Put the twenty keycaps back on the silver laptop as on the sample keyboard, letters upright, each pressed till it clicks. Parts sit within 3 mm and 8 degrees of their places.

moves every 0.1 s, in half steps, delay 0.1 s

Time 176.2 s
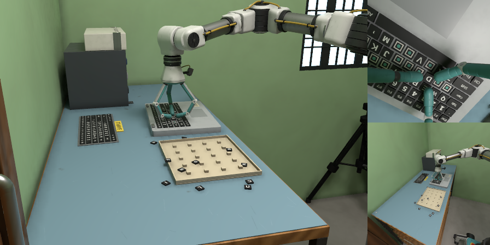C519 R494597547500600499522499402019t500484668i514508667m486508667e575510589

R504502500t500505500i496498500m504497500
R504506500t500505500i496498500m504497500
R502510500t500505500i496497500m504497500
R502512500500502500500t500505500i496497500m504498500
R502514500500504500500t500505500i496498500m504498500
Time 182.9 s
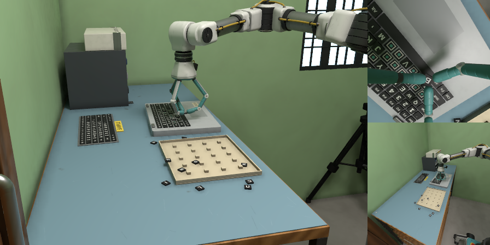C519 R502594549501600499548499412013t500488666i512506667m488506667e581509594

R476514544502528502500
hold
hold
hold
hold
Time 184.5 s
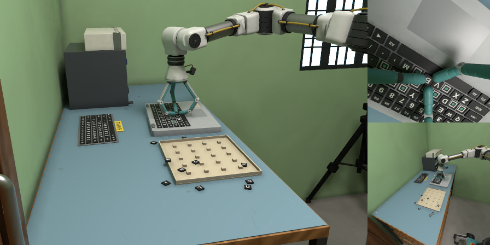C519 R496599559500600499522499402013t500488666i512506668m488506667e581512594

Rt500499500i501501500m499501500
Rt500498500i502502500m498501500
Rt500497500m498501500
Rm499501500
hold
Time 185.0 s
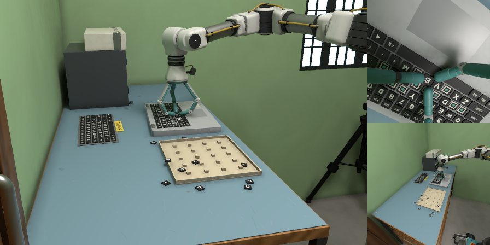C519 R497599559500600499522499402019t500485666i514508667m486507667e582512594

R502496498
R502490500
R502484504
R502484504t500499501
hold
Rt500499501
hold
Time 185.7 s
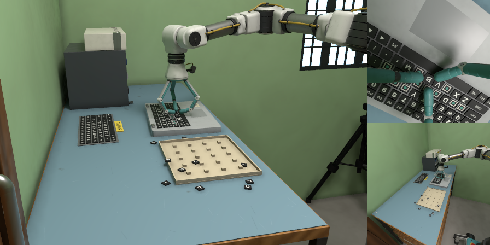C519 R497597560500600499522499402020t500484667i514508668m486508667e582511594

hold
R502498498t500505500i496498500m504498500
R502500498502500500500
R502502500t500505500i496497500m504498500
R502502500t500505500i496497500m504498500
R502506500t500505500i496498500m504498500
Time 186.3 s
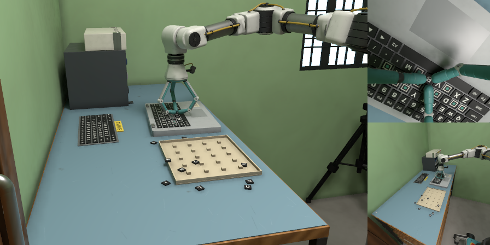C519 R496598560500600500522500402009t500490667i510505668m490506667e582512594

R502508498t500505500i495498500m504498500
R504512500t500505500i496498500m504498500
R504514500i496497500m504498500
R504520502t500501500i498499499m501499499
R506526501t500503498i495497497m504497497e494502497
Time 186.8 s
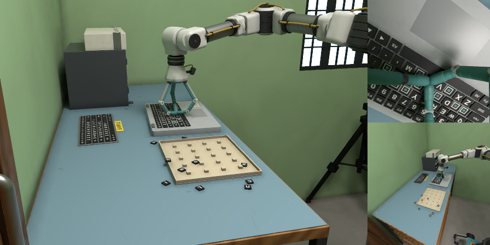C519 R496599560500600500522500402000t500495667i505504668m494504668e581512594

Rt500504498m505497497
Ri495496498
hold
hold
R506498501
R506478495t500503500i495497499
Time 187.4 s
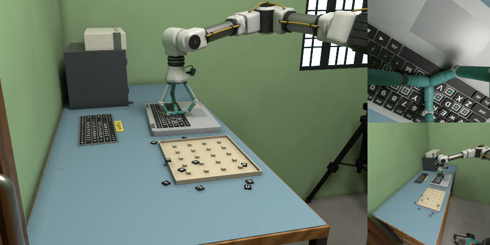C519 R496600560499600500522500402000t500496665i505503666m494504666e581511594

R505464469t500499501i499499500m501499500
R502458436t500491501i505503500m495503500
R500468394t500487501i510506501m490505501
R498484366t500489501m491505501e445482451
R498492350e438484441
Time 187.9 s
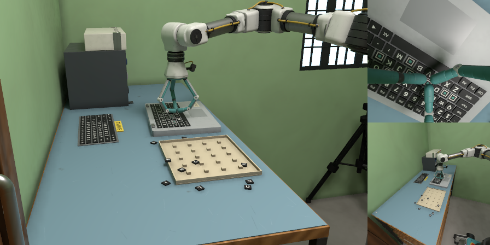C519 R496594552500600500522500402012t500487667i510506667m489506667e579510592

R497496344i502501500e436484434
R497496344e435484426
R498496346
R498496346
R498498346
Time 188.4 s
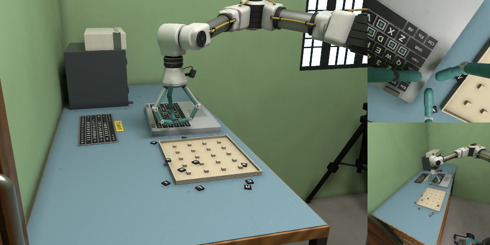C519 R495594519500600501522500402024t500481668i516509668m484509668e565505577

R498500346e441498403
R496498346e444494395
R498496346e450498392
R496498352e456500390
R498506376
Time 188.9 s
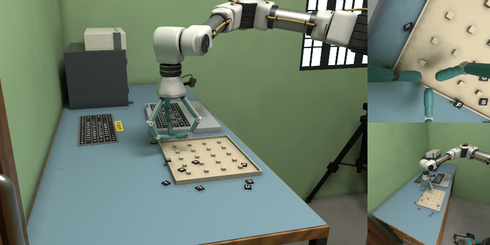C519 R494594486500600500522500402024t500481668i516509668m484509668e552504555

R499512408
R501510448
hold
hold
hold
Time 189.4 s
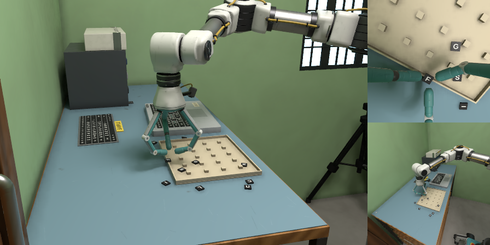C519 R493596467500600500522500402024t500481668i516509668m484509668e547505540

hold
hold
R502498500
hold
R502500500
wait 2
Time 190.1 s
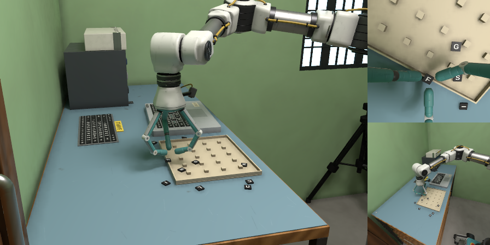C519 R493596467500600500522500402024t500481668i516509668m484509668e547505541

hold
R496510496
R491522493
R491528493
R495524494
hold
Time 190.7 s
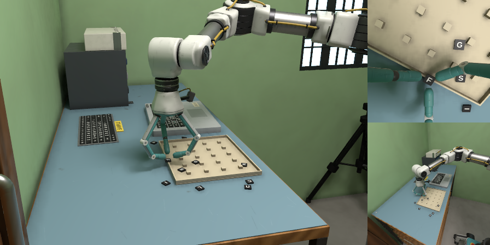C519 R492599467500600500522500402024t500481668i516509668m484509668e547507539

hold
hold
Rt500503500i497498500m503498500
Rt500505500i495497500m505497500
Rt500505500
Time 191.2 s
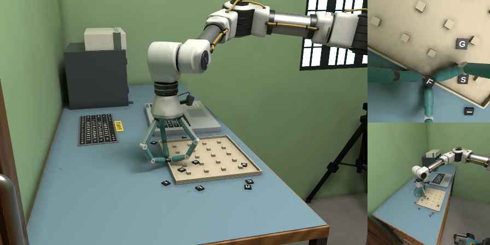C519 R492601467500600500522500402020t500483668i514508668m486508668e546509539

Rt500505500i499500500m501500500
Rt500505500m500501499
Rt500505500
Rt500505500
Rt500501499i497498498m503499499
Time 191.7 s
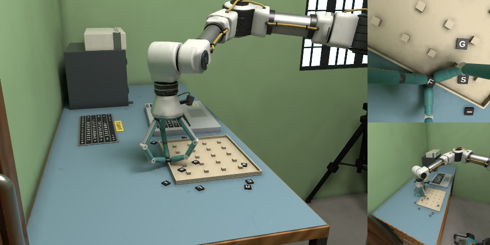C519 R492601467500600500522500402013t500492668i513508668m486508668e546509539

Rt500502497i494497496m506497497
hold
Ri494498497
hold
Rt500501500
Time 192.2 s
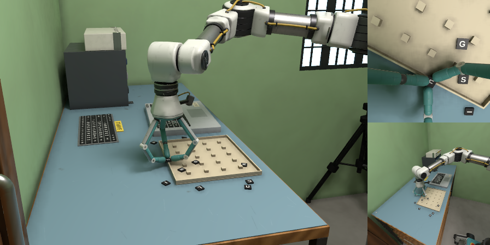C519 R492601467500600500522500402011t500494665i513506667m486506668e546509539

hold
hold
Ri497499499m503499499
Rt500500499i499500500m501500500
Rt500499500i501500500m499501500
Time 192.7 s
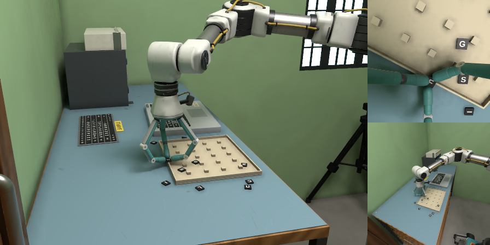C519 R492601467500600500522500402011t500494666i513506667m486506668e546509539

Rt500498500i502501500m498501500
Rt500497500i503502500m497501500
Rt500490501i504503500m496503500
Ri502502500m498502500
Rt500494502i500501500m501501500
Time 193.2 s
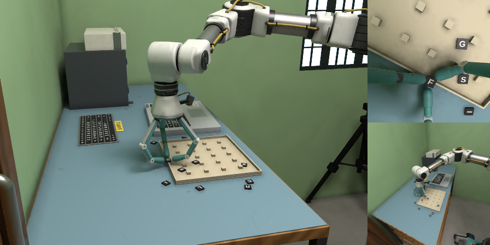C519 R492601467500600500522500402022t500486666i517508668m483509668e546509539

Rt500498501
hold
R504494498
R504484498
R506474501
R511466507e505482512
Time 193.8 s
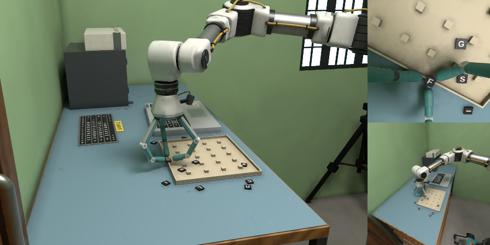C519 R492600467500600500522500402024t500482667i516509668m484509668e546508539

R513470509
hold
hold
hold
hold
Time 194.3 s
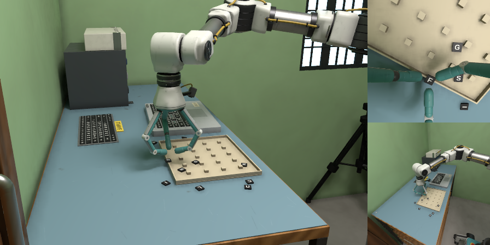C519 R493596468500600500522500402024t500482667i516509668m484509668e547505541

R497512492
R493526487
R493532485
R497524490
R502512496
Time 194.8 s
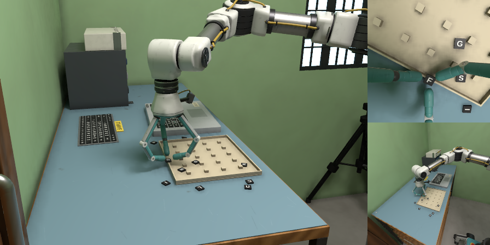C519 R492600467500600500522500402024t500482667i516509668m484509668e546507539

hold
hold
Rt500503500i497499500m503498500
Rt500505500i495498500m504497500
Rt500505500m505497500
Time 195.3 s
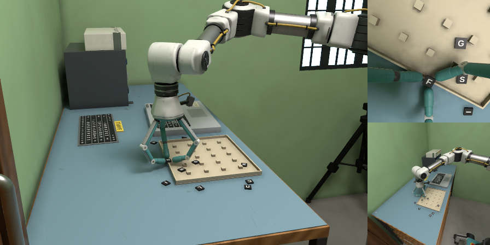C519 R492601466500600500522500402020t500484667i514508668m486508668e546509538

Rt500505500i496497500m505498500
Rt500505500i500500499m500500499
Rt500501500i498500499m502500499
Rt500502498i495498497m505498497
Rt500502498i493496497m507497497
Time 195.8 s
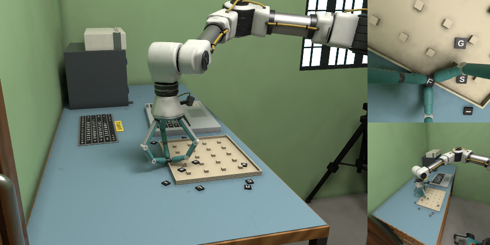C519 R492601466500600500522500402014t500490668i514508668m487507668e546508538

hold
Rt500502499
Rm506498497
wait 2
R502488500
R502474502500504500500
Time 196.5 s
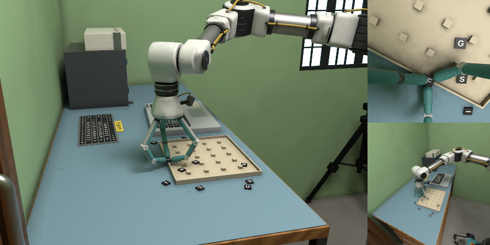C519 R492601466500600500522500402013t500491666i513507668m488506668e546508538

R502458520498524500500e508478521
R504452544500550500500e513472537
R505464574500582500500e522474560
R505480594500604500500e525486572
R504494606500618500500e530492580
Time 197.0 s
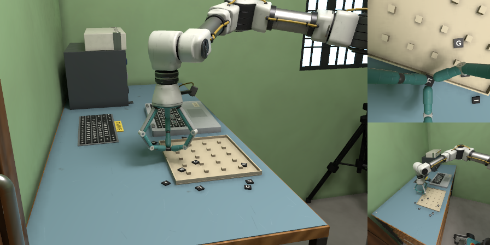C519 R492594473500600500497500400013t500491666i513507668m487506668e548504544

R504498608500622500500e531496577
R504498608502622500500e533494571
R504496608502622500500e534492567
R504496608500622500500e536496567
R504496608500624500500e538502567
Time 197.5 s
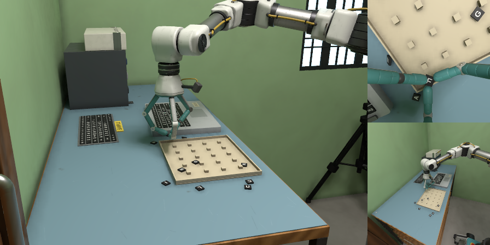C519 R492594496500600500421500439013t500491666i513507668m487506668e556502561

R504498608500624500500e538506563
R504496608500622500500e540500559
R504498608502622500500
R504498608502622500500
R504498608502622500500
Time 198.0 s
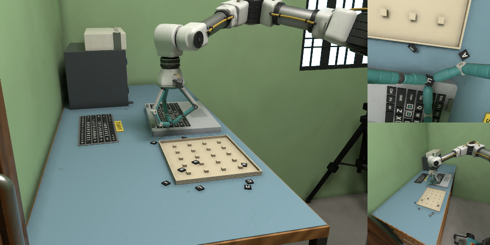C519 R493594520500600500403500526013t500491666i513507668m487506668e565501575

R504498608500622500500
R504496608500622500500
R504498606500620500500i494496496m506499497
R504506588500600500500
R504514564502574500500
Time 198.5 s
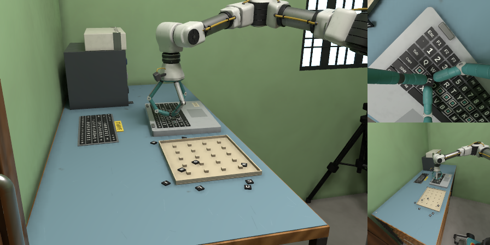C519 R493594544500600500462500592013t500491666i513507668m488506668e574504586

R503514534502542500500
Re500490498
R502500502500506502500
hold
Re495490494
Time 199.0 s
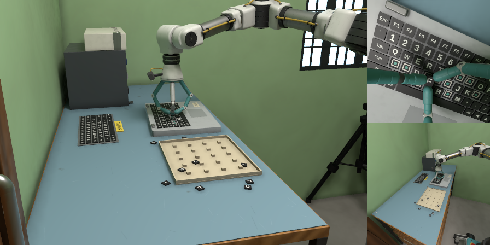C519 R493597552500600500495500600013t500490666i514507668m488506668e576505589

hold
hold
hold
R504502496500502498500
R501508494500504498500
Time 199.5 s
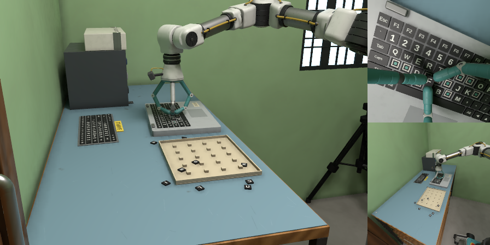C519 R493597552500600500495500600013t500490666i514507668m488506668e576504589

R501512492
R502510496t500502499i495497497m505499498
Rt500501499i498499499m502500499
Rt500499500i501500500m499500500
Rt500498500i501501500m499501500
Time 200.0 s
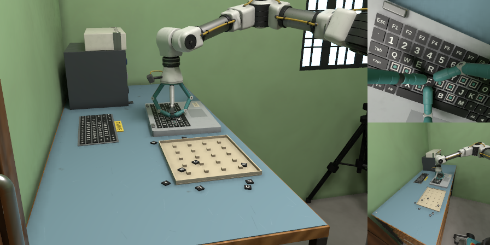C519 R493599552501600500497500600013t500490666i514507668m488506668e575505588

Rt500497500i502501500m498501500
Rt500495501i503502500m498502500
hold
Ri501501500m499501500
R502496498t500499500
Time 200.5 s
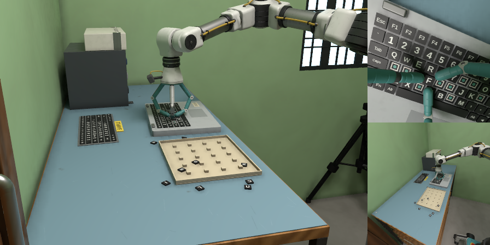C519 R493599552501600500497500600021t500485667i517509668m485508668e575505588

R502490498
R504484498
R504484500i498499500
Rt500499500
hold
R502496498
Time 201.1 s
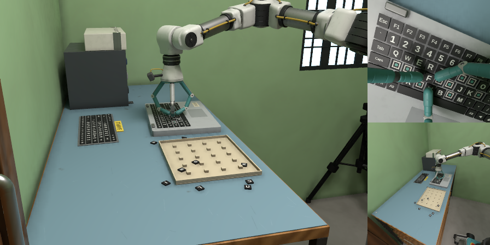C519 R493597552501600500497500600021t500483667i515508668m485508668e576505588

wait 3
R502498498t500505501i495498500m505498500
R502500498500502502500
Rt500505500i495498500m505498500
R504502500t500506500i495497500m505498500
R504506500i496497500m505497500
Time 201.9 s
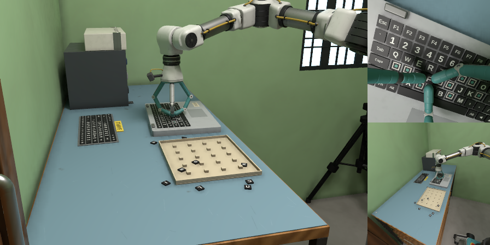C519 R493597552500600500498500600009t500489668i509506668m490506668e576505588

R504510500t500505500i495497500m505497500
R502514500t500505500i495497500m505497500
R504514500t500503498i497499498m503498498
R504520502t500505497i494497496m506496496e494502497
R504524504
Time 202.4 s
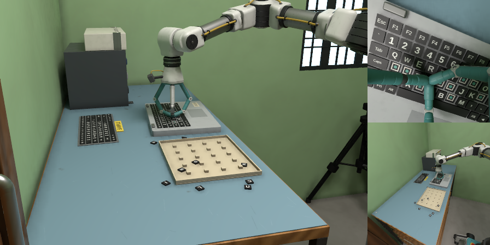C519 R493599551499600500498500600000t500495667i505503668m495504668e576505588

R504522504
R504520504
hold
hold
R504498504
R506478499500496498500
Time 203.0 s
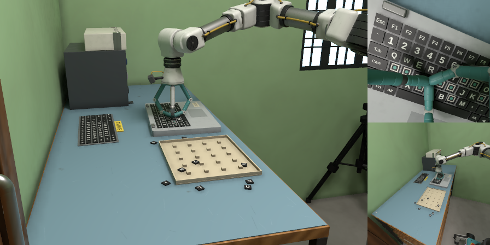C519 R493599551499600500498500600000t500496665i505503666m495503666e576505588

R512464475500480498500t500499500i498499499m502499499
R517456440500458500500t500492500i505503499m495503499
R525466399500434500500t500488501i510506500m490506500
R529482375500416500500t500490501m490506501e469486467
R533494360500404500500e462482457
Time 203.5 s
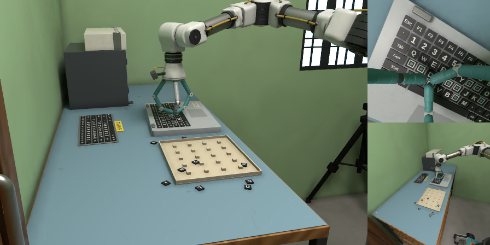C519 R495594544500600500478500597012t500487667i510506667m490506667e575503587

R533496358500402500500t500498500m498501500
R535498358500400500500i501501500
R533498358500402500500
R533498358498402500500e452494436
R533498358498402500500e451492430
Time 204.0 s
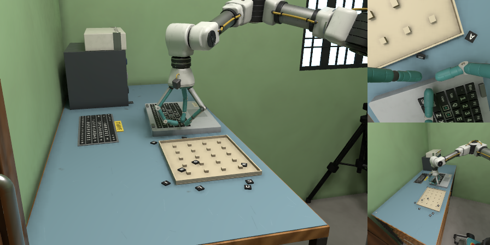C519 R502594514500600501418500558024t500481668i516509668m484509668e566500576

R533498358498400500500e455492426
R535498358500400500500e452498416
R533498358500400500500e454500412
R534500364500404500500
R528514387498420500500
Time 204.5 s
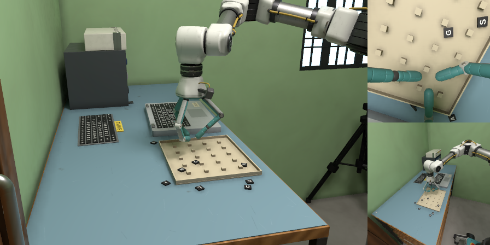C519 R508594484500600500401500487024t500481668i516509668m484509668e555498559

R522528416498442500500
R512526453498466500500
R506514479
R501502494500496500500
hold
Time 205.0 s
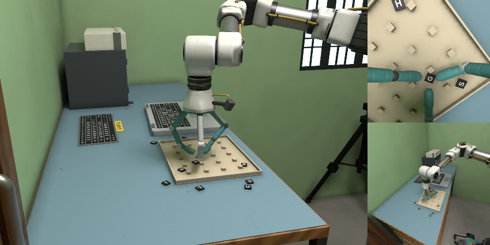C519 R512598467500600500415500448024t500481668i516509668m484509668e550501547

R502498500
R502500500500498500500
R496512502500488500500
R490526505500480500500
R490530505500482500500
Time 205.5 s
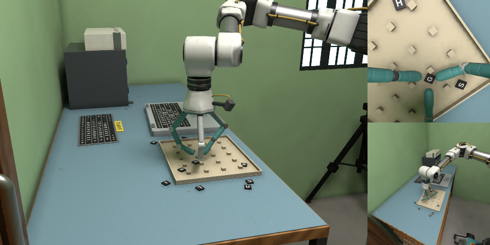C519 R512598467500600500416500446024t500481668i516509668m484509668e550501547

R496526502
hold
hold
hold
R502498498t500503500i497499500m502499500
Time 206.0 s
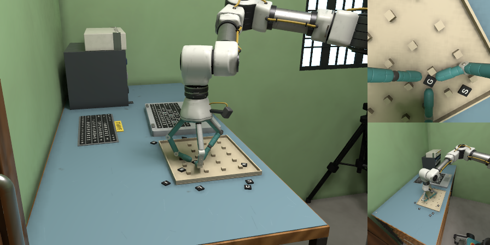C519 R511603468500600500420500440024t500481668i516509668m484509668e549504547

Rt500505500i496497500m504497500
Rt500505500i496497500m504497500
Rt500505500i496497500m504498500
Rt500505500i500501500m500501500
Rt500501500i498500499m502500499
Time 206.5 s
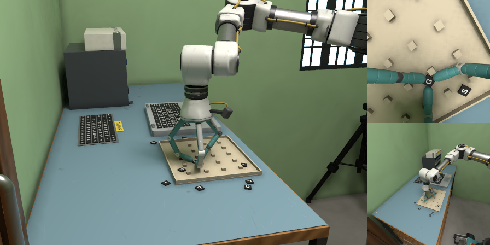C519 R510603467500600500420500440015t500488668i513506668m487507668e549504547

Rt500501498i495498497m505498497
Rt500502497i493496496m507496496
Rt500502498
Rt500502499i494498497m506498497
hold
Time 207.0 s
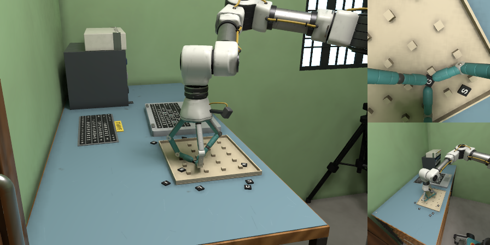C519 R510603467500600500420500440013t500490665i513505668m487506668e549504547

hold
hold
R502486500e502490502
R500474504500496500500
R496460524500478500500
